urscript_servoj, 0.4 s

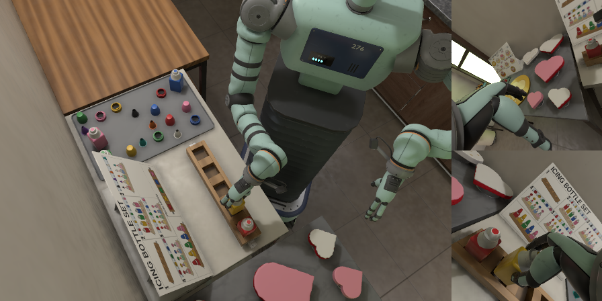R joints 21 3 -24 102 21 -129 109, 454 -143 110, 0 0 -100, 74 -67 0, 39, tips 13 14 104, 18 65 105, 4 66 106. L joints 71 79 -80 143 68 -87 117, 374 211 244, 0 0 -100, -100 0 0, 81, tips 13 10 103, 18 -89 104, 3 -90 105. Torso joints 343. Base. Camera 800 -135 1137, -44 -8 -90, -31 95 7
servoj([0.3615, 0.0463, -0.4224, 1.7858, 0.3690, -2.2501, 1.9071]) # right
rq_move(133) # right
set_thumb([0.013, 0.014, 0.104]) # right
set_index([0.018, 0.065, 0.105]) # right
set_middle([0.004, 0.066, 0.106]) # right
servoj([1.2466, 1.3710, -1.3939, 2.4967, 1.1791, -1.5228, 2.0407]) # left
rq_move(0) # left
set_thumb([0.013, 0.010, 0.103]) # left
set_index([0.018, -0.089, 0.104]) # left
set_middle([0.003, -0.090, 0.105]) # left
set_torso([0.343])
set_base([0.000, 0.000, 0.0000])

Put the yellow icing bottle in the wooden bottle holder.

servoj([0.3529, 0.0777, -0.4472, 1.7517, 0.3573, -2.1808, 1.9046]) # right
rq_move(180) # right
set_thumb([0.014, 0.033, 0.100]) # right
set_index([0.017, 0.051, 0.102]) # right
set_middle([0.003, 0.057, 0.103]) # right
set_base([0.000, 0.000, 0.0004])
